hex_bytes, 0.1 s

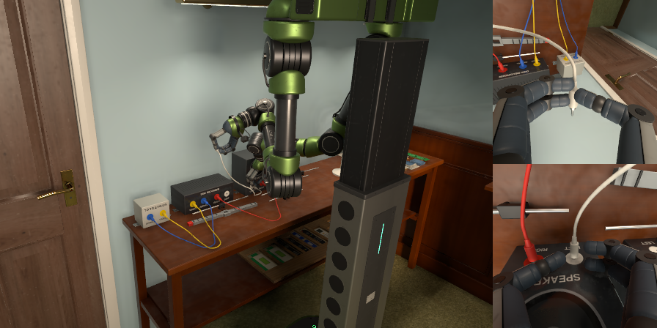R 62 759 1660, -20 98 4, -71 -12 -69, 21, tips 0 -20 130, 12 18 131, -12 18 130. L -103 477 1340, -60 80 -5, -63 -51 -58, 1, tips 0 8 126, 12 -9 130, -12 -12 131. Base. Camera 820, 1 37 93, 100 -2 0

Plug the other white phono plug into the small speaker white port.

89A7AB70C81D7B982ED5F80080080080080080080080080083F6F3854908817871FFF800800800800800800800800800800800800
